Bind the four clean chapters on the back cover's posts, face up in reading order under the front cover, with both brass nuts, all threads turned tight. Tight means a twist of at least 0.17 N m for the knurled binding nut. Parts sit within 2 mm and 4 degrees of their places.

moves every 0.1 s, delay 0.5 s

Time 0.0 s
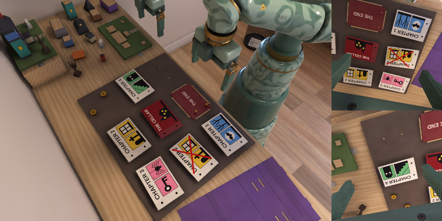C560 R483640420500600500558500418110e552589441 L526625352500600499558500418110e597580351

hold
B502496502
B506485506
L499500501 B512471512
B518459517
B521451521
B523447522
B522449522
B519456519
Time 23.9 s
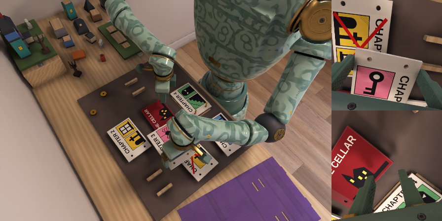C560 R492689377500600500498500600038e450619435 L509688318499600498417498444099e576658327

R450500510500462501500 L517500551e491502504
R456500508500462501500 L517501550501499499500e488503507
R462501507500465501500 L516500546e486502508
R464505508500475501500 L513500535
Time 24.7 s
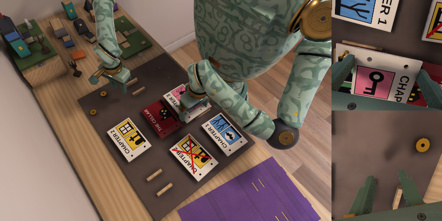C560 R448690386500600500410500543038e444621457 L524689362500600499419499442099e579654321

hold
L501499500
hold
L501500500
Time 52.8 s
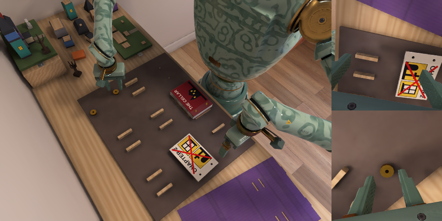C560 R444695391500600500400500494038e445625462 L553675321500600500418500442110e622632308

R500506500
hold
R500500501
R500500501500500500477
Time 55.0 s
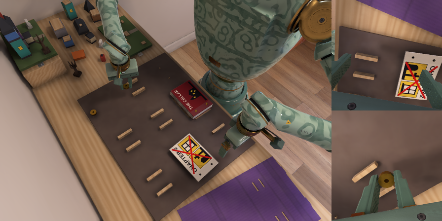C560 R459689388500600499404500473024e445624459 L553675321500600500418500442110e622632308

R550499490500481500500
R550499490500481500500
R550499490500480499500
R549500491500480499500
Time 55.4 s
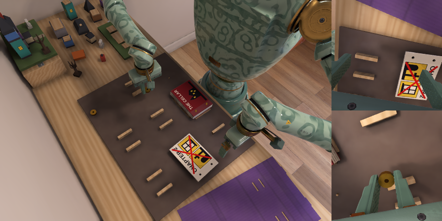C560 R481689384500600500416500445024e447627448 L553675321500600500418500442110e622632308

R548500491500481500500
R547500491499482500500
R543499491499483500500
R532499494500487499500
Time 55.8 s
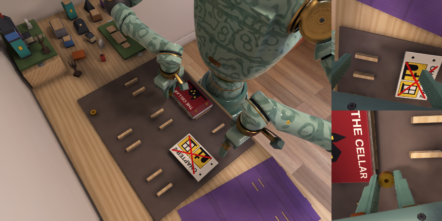C560 R502689380499600500436500423024e454629434 L553675321500600500418500442110e622632308

R520500496500492499500
R510500498500496500500
R504499500
hold
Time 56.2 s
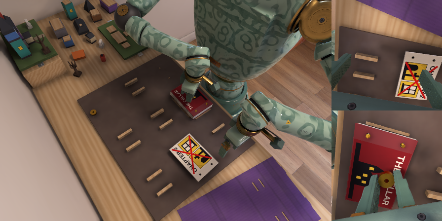C560 R523689376500600500460500408024e465631419 L553675321500600500418500442110e622632308

hold
hold
hold
R503503499
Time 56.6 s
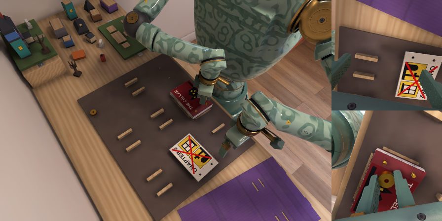C560 R533689374500600500474500404024e472632412 L553675321500600500418500442110e622632308

R506506498
R508506497
R508506497
R505506498
R502505500
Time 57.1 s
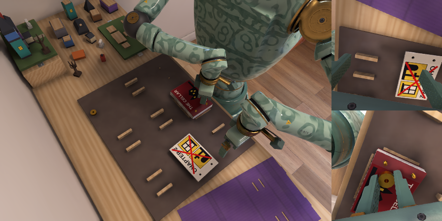C560 R533689374500600500474500404024e472632412 L553675321500600500418500442110e622632308

R500505501
R500505500499504500500
R500503500499523500500e500503502
R500501500500544500500
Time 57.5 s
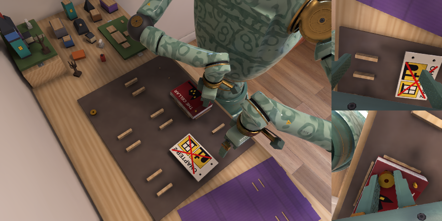C560 R537693372500600500473500404024e475635411 L553675321500600500418500442110e622632308

R500501500500554500500
R500501500500556500500
R500501500500557500500
R499501499499557500500e499495498
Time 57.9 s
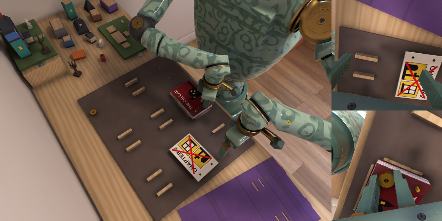C560 R537694372500600500467500406023e475636411 L553675321500600500418500442110e622632308

R499501499499557500500
R499501499500557500500
R498501499500557500500
R498501499500557500500
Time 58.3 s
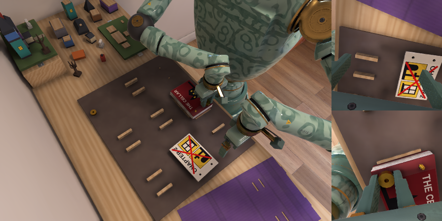C560 R537694373500600500410500456023e475633410 L553675321500600500418500442110e622632308

R498501499500557501500e500495498
R498501499500557501500
R497501500500557501500
R497501500500557500500
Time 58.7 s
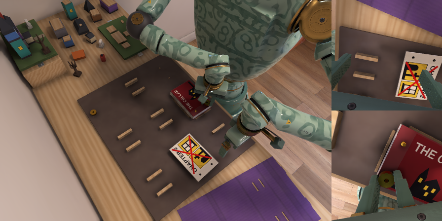C560 R537694373501600500407501537023e474630409 L553675321500600500418500442110e622632308

R497501500500558500500
R497501500500558501500
R497501500501557501500
R498501500500556500490e500494498
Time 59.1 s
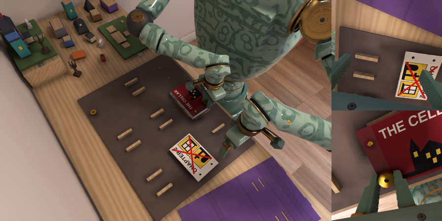C560 R538694372501600500465500594023e474628408 L553675321500600500418500442110e622632308

R498501500500557500500
R498501500500557500500
R498501500500557500500
R498501500500557500500
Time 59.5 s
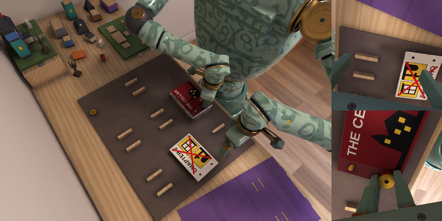C560 R537694372500600500547500588023e474623406 L553675321500600500418500442110e622632308

R498501500500557500500
R498501500500557500500e500494498
R498501500500558500500
R498501500500553500510
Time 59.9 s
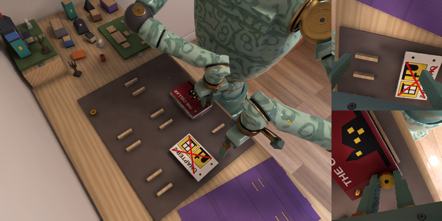C560 R537694372500600500599500514022e475619405 L553675321500600500418500442110e622632308

R498501500500534500500
hold
hold
R501499501500496500500
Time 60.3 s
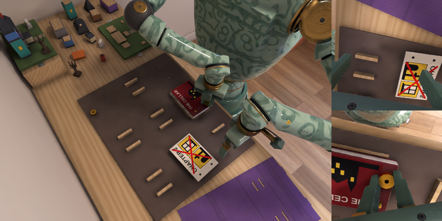C560 R537695372500600500583500444022e475616404 L553675321500600500418500442110e622632308

R500499501500477500500
R500499500500456500500
R500500500500446500500e498511504
R500500500500444500500
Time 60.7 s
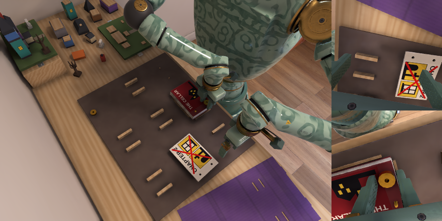C560 R537695372500600500554500416032e476614403 L553675321500600500418500442110e622632308

R500499501500444500500
R501499501500444500500
R501500500500444500500e499510503
R500500500500444500500
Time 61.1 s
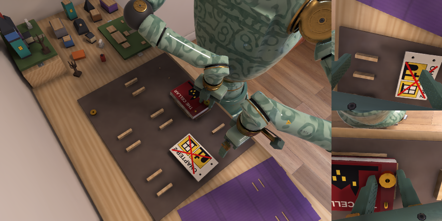C560 R537695372500600500585500447032e475615403 L553675321500600500418500442110e622632308

R500500501500443501500
R500499500499444501500
R501499500500444500500e499510505
R500500501500444500500
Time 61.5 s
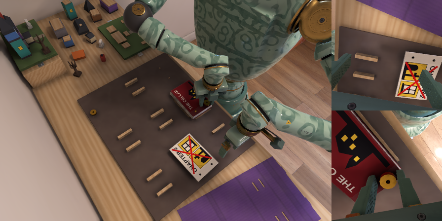C560 R537695372501600500593499537032e474620405 L553675321500600500418500442110e622632308

R500500501500444500500
R500500500500444500500
R500499500500444500500
R500499500500444500500e500510504
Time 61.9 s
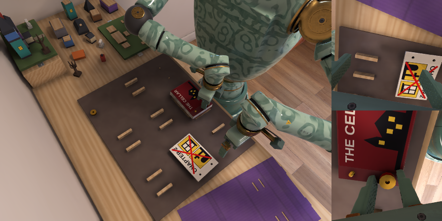C560 R537694372500600500544500590032e474623406 L553675321500600500418500442110e622632308

R501499501500444500500
R500500501500443500500
R500500500499444500500
R500500500499444500500
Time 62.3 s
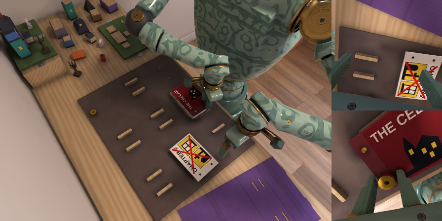C560 R537695372500600500463500593032e474626408 L553675321500600500418500442110e622632308

R501499501500444500500e502510503
R501499501500444500500
R500499500500444500500
R500500500500444500500
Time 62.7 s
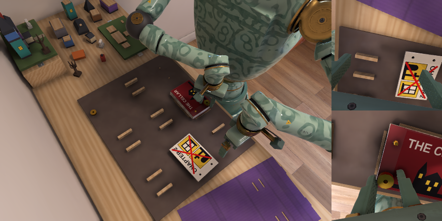C560 R537694372500600500406500534032e474630409 L553675321500600500418500442110e622632308

R500500500500444500500e502509504
R500499500500448500500
R501499501500467500500
R500500501500488500500
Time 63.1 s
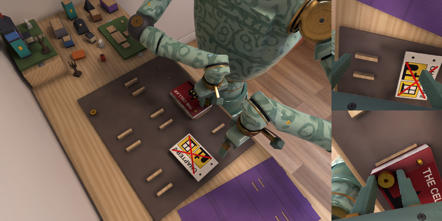C560 R537694372500600500411500453032e475633410 L553675321500600500418500442110e622632308

R500500500500498500500
R500500500500500500483
hold
hold
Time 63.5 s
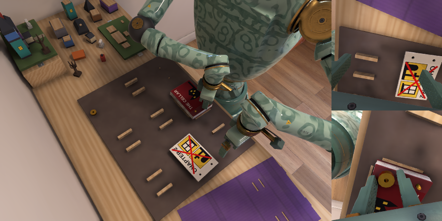C560 R537694372500600500469500405032e475636412 L553675321500600500418500442110e622632308

hold
hold
hold
R500500501500523500500
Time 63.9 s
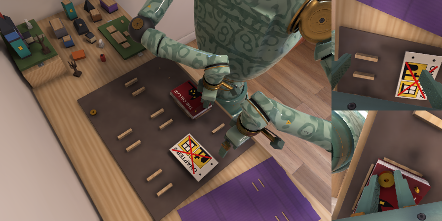C560 R537694372500600500474500404024e475637412 L553675321500600500418500442110e622632308

R500500500500547500500
R500500500500555500500
R500500500500556500500e499495498
R500500500500556500500
R500500500500556501500
R499500499500556501500
R499500499500556500500
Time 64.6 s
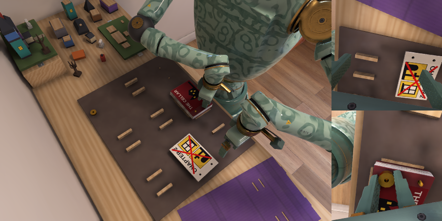C560 R537694373500600500443500418024e475635411 L553675321500600500418500442110e622632308

R499500499500557500500e499494498
R498500499500556501500
R498499499500556501500
R498500500500556501500
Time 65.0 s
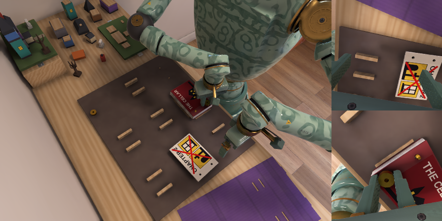C560 R537694373500600500401500487024e475632410 L553675321500600500418500442110e622632308

R498500500500557501500e499493498
R497500500500557501500
R497500500500556501500
R497500500500556501500
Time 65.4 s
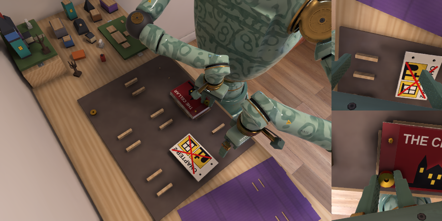C560 R537694373501600500424500565024e474629408 L553675321500600500418500442110e622632308

R498500500500556501500
R498499500500556500500
R498499500500556500500e500493498
R498500501500556500500
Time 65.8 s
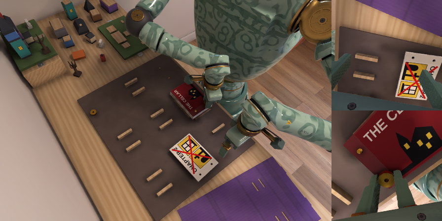C560 R537694372501600500497500600024e474626407 L553675321500600500418500442110e622632308

R498500501500556500500
R498499501501557500500
R498499501501557500500
R499499501500556500500e501492497
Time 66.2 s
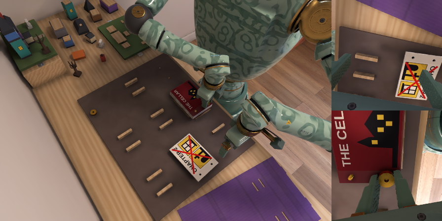C560 R537694372501600500572500569024e474621405 L553675321500600500418500442110e622632308

R499499501500556500500
R499499501500552500510
R499499500500533500508
R500500500500508500500
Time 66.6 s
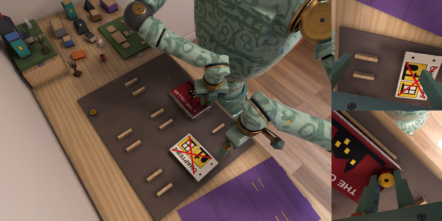C560 R537694372500600500600500492024e475618404 L553675321500600500418500442110e622632308

R501500501500479500500
R501500501500456500500
R500500501500445500500e498511504
R500500500500444500500
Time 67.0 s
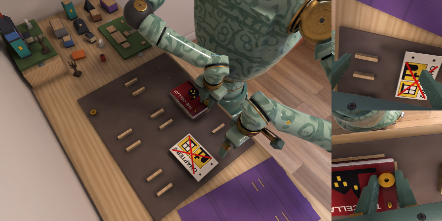C560 R537694372500600500563500422034e475614403 L553675321500600500418500442110e622632308

R500499500500444500500
R500499500500444500500
R501500501500443500500e499511504
R501500501500443500500
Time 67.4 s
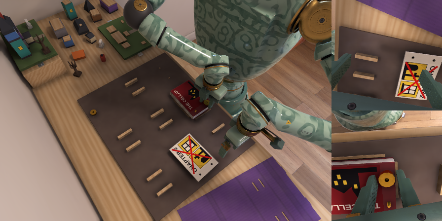C560 R537694373500600500579500438032e475615403 L553675321500600500418500442110e622632308

R500500501499444501500
R500500500499444501500
R500500500500444500500e499510503
R500500500500444500500
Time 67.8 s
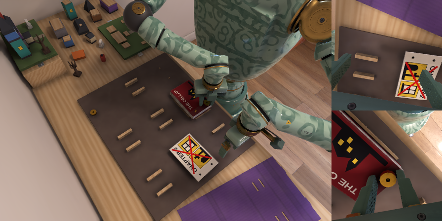C560 R537694372500600500599500517032e475618405 L553675321500600500418500442110e622632308

R500500500500444500500
R501499500500444500500e501509504
R501499501500444500500
R500500501500444501500
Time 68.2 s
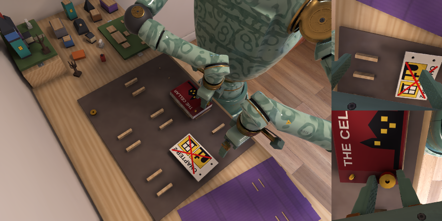C560 R537694372500600500544500590032e474624406 L553675321500600500418500442110e622632308

R500500500500444501500
R500500500500444500500e500510504
R500500501500444500500
R500500501500444500500
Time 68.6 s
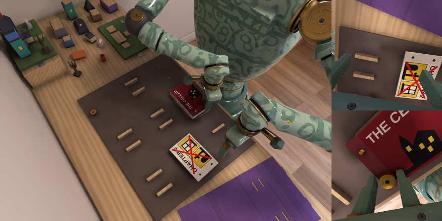C560 R537694372501600500473500596032e474626408 L553675321500600500418500442110e622632308

R500499500500443500500
R500500500500444500500e501510505
R500500500500444500500
R501500501500444500500
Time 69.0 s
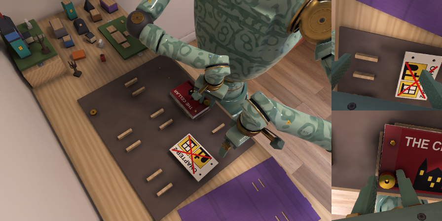C560 R537694372500600500410500544032e475630409 L553675321500600500418500442110e622632308

R501499501500444500500
R501499500500447500500
R500500500500467500500e501507503
R500500500500488500500
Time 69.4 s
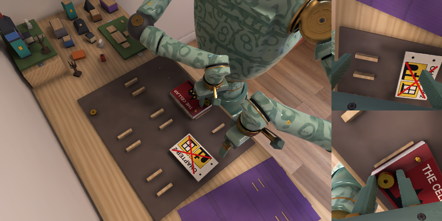C560 R537694372500600500407500463032e475633410 L553675321500600500418500442110e622632308

hold
R500499501500500500483
R500500501
R500500500
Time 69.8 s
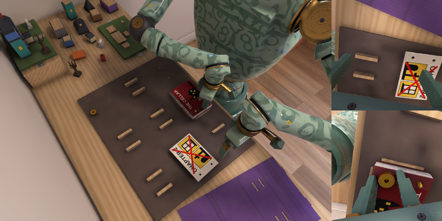C560 R537694372500600500464500407032e475636411 L553675321500600500418500442110e622632308

hold
hold
hold
R500500500500524500500
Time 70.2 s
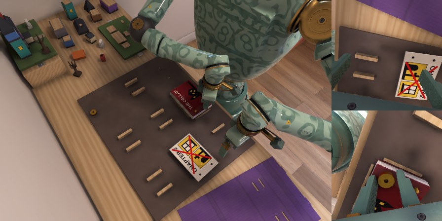C560 R537694372500600500474500403024e475637412 L553675321500600500418500442110e622632308

R500500500500547500500
R500500500500555500500
R500500500500556500500
R500500500500556500500e499495498
R499500500500556500500
R499500500500557500500
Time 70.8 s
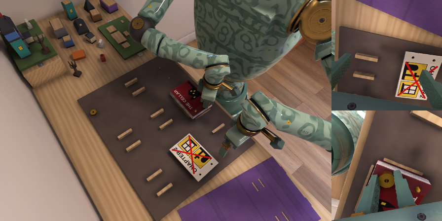C560 R537694372500600500452500412024e475635411 L553675321500600500418500442110e622632308

R499500500500556500500
R499500500500556500500
R499500500500556500500e499494498
R499500500500556500500
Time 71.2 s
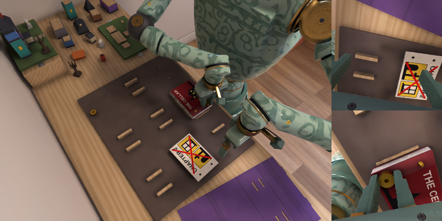C560 R537694373500600500406500466024e475633410 L553675321500600500418500442110e622632308

R499500500500557500500
R498500500500557501500
R498500500500556501500e499493498
R498500500500556501500
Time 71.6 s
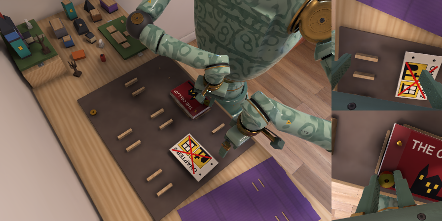C560 R537694373500600500412500547024e474629409 L553675321500600500418500442110e622632308

R498500500500556500500
R498500500500556500500
R498500500500557501500
R498500500500556501500
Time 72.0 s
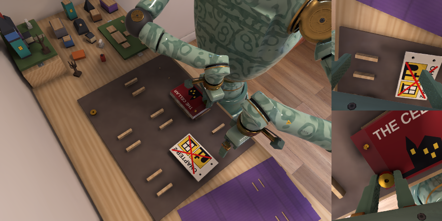C560 R537694373501600500477500597024e474626407 L553675321500600500418500442110e622632308

R498500500500556500500e500494498
R498500500500556500500
R498500500500556500500
R498500500500556500500
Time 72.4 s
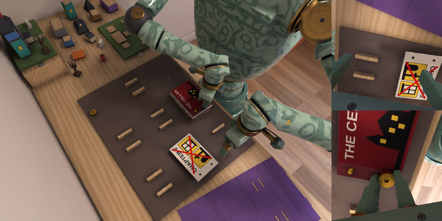C560 R537694372501600500556500583024e474623406 L553675321500600500418500442110e622632308

R499500500500557500500
R499500500500557500500
R499499500500553500510e501494498
R499499500500533500508
